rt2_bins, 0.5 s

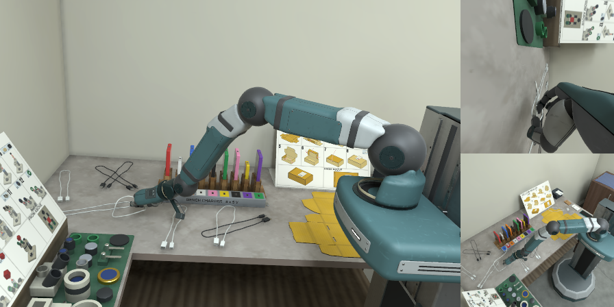R 647 -436 30, 13 -71 -69, 99 13 4, 2, tips 17 35 106, 20 58 108, 7 45 62. Base. Camera 481 743 707, -9 -93 -37, -99 5 10

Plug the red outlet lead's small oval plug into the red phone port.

0 128 128 146 153 131 114 255 127 125 130 128 130 130 128 128 128 128 128 128
